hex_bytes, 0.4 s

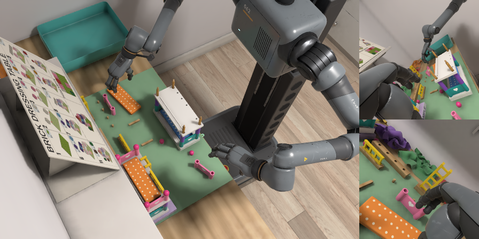R -164 1317 931, -1 100 -1, -72 -2 -69, 72, tips 17 3 124, 28 90 125, 6 91 124, -13 40 67. L 241 1166 523, -27 94 21, 74 34 -58, 96, tips 17 13 122, 29 -107 123, 6 -107 125, -18 -106 121. Base. Camera 1415, 5 86 50, 100 -6 0

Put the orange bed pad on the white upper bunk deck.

86382B8F88008008004088008008008008008008008008008008008007FC804802800800800000800800800800800800800800800800800800800800800
